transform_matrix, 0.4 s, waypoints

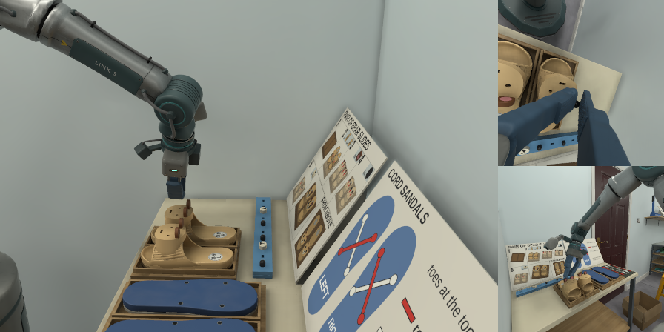R 502 -143 124, 14 43 -89, 53 73 43, 8. Base. Camera 111 -1013 517, 52 78 -34, 83 -56 0
matrix: -0.835 0.532 0.143 0.502 0.537 0.727 0.428 -0.143 0.124 0.434 -0.892 0.124; gripper: 0.008
base: 0.000 0.000 0.000

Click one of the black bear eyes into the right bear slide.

matrix: -0.835 0.531 0.143 0.499 0.535 0.726 0.432 -0.141 0.126 0.438 -0.890 0.101; gripper: 0.006
base: -0.001 0.000 0.000
